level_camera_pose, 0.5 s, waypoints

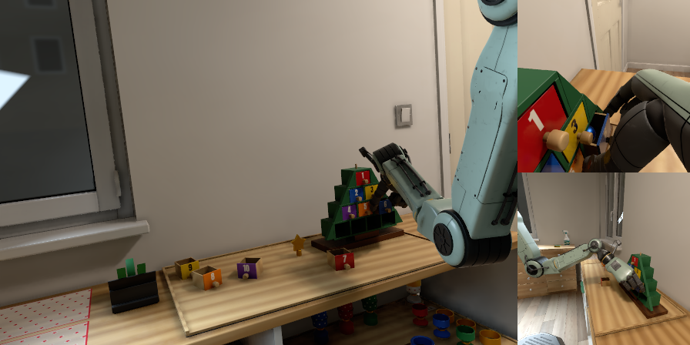R 380 261 1139, -26 77 58, 91 0 40, 44, tips 19 13 149, 19 99 150, 8 54 83, -13 51 74. Base. Camera 391, -1 10 99, 100 10 0
R595565535474577558591500540044t500500500i500500500m500500500r500500500 B500500500

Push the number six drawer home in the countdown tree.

R596565532474577558591500540041t500501500i500497500m500499507r500498506
